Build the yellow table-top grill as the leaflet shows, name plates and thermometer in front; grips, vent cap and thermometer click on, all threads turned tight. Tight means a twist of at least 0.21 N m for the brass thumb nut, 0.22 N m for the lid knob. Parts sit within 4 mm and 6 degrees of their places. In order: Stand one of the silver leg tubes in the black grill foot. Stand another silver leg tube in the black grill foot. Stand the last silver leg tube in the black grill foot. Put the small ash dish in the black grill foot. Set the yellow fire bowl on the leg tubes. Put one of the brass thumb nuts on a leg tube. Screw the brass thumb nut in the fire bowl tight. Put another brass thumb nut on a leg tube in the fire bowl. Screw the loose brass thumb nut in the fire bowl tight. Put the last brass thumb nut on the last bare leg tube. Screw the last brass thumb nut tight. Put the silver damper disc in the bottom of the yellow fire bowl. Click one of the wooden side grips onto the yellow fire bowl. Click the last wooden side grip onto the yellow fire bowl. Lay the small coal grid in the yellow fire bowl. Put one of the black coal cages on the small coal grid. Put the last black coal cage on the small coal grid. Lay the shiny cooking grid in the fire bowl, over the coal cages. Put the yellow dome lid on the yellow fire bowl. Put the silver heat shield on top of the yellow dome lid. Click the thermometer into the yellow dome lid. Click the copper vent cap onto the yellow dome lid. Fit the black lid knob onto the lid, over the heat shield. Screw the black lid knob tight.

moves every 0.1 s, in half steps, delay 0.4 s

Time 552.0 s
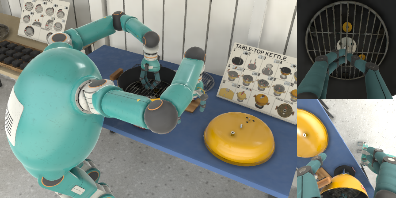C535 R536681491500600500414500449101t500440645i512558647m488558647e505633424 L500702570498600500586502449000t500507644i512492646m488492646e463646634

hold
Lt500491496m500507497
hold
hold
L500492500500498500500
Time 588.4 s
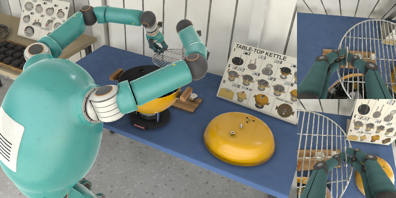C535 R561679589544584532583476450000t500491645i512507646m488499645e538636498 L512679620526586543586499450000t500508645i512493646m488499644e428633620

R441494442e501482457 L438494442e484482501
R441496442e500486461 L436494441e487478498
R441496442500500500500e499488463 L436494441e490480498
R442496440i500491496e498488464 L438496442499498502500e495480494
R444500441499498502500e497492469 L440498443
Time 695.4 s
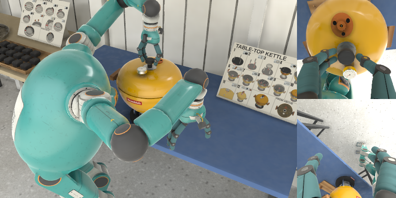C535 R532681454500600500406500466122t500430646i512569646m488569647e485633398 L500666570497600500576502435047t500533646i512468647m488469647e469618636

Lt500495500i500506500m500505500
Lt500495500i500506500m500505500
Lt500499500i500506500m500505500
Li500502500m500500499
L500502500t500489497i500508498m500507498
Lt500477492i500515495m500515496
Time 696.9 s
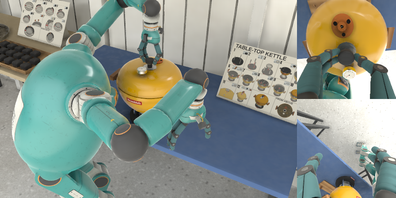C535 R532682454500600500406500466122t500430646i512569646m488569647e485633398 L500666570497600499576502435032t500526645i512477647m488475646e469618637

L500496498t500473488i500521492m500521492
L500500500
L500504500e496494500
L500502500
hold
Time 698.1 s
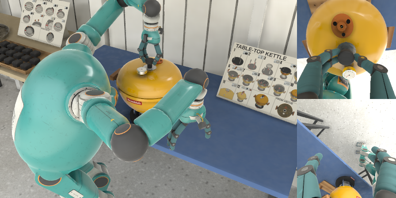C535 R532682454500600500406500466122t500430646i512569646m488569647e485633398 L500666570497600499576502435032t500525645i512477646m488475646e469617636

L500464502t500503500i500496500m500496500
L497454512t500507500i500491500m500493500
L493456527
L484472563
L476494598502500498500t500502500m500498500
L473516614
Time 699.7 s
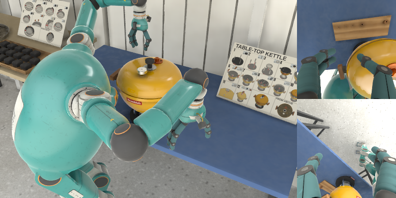C535 R532681454500600500406500466122t500430646i512569646m488569647e485633398 L488673620499600499576500435052t500535645i512466647m488466646e428629658

L499504506
hold
hold
hold
hold
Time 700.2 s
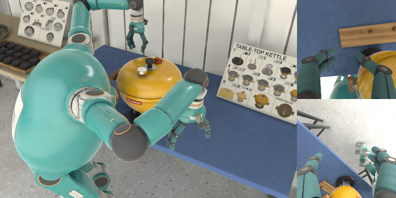C535 R532681454500600500406500466122t500430646i512569646m488569647e485633398 L484681633500600500576500435052t500535645i512466647m488466646e415633659

hold
hold
hold
hold
hold
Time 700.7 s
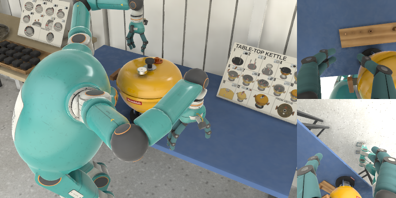C535 R532681454500600500406500466122t500430646i512569646m488569647e485633398 L484682633500600500576500435052t500535645i512466647m488466646e415633659

hold
hold
hold
hold
hold
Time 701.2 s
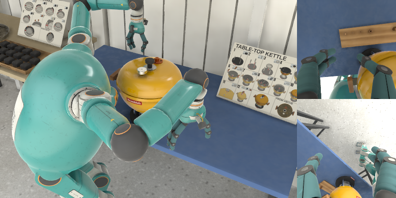C535 R532681454500600500406500466122t500430646i512569646m488569647e485633398 L484682633500600500576500435052t500535645i512466647m488466646e415633659

done
